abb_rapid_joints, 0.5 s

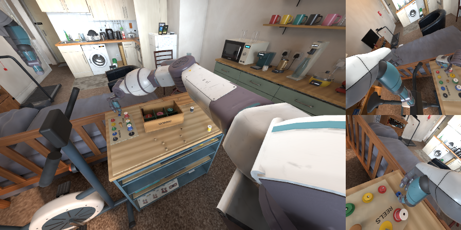R joints 114 34 -115 60 86 -34 26, 984 -289 62, 0 0 -100, 99 14 0, 24, tips 21 36 153, 34 80 155, 9 80 154. L joints 108 10 -47 83 41 -109 47, 831 -41 492, 0 0 -100, -100 0 0, 119, tips 22 14 152, 30 -130 154, 6 -130 154. Torso joints 470. Camera 179 -62 620, 52 -56 -64, -73 -68 0
T_ROB_R: MoveAbsJ [113.8,34.4,-114.8,59.8,86.3,-33.6,26.1], vmax, fine, tool0;
T_ROB_R: g_MoveTo 23.6;
T_ROB_R: Set_thumb [21.4,36.1,153.0];
T_ROB_R: Set_index [33.7,80.2,154.7];
T_ROB_R: Set_middle [9.3,80.0,154.2];
T_ROB_L: MoveAbsJ [108.4,10.5,-46.7,82.7,40.8,-109.0,46.6], vmax, fine, tool0;
T_ROB_L: g_MoveTo 119.0;
T_ROB_L: Set_thumb [21.5,13.5,151.9];
T_ROB_L: Set_index [29.9,-129.6,153.6];
T_ROB_L: Set_middle [5.8,-130.1,154.5];
Set_torso [470.3];

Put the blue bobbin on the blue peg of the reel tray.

T_ROB_R: MoveAbsJ [112.1,33.7,-113.9,58.1,86.8,-32.9,24.9], vmax, fine, tool0;
T_ROB_R: g_MoveTo 24.0;
T_ROB_R: Set_thumb [21.2,36.3,153.8];
T_ROB_R: Set_index [33.7,79.9,154.6];
T_ROB_R: Set_middle [9.3,79.9,155.1];
T_ROB_L: MoveAbsJ [108.4,10.5,-46.7,82.6,40.8,-109.0,46.6], vmax, fine, tool0;
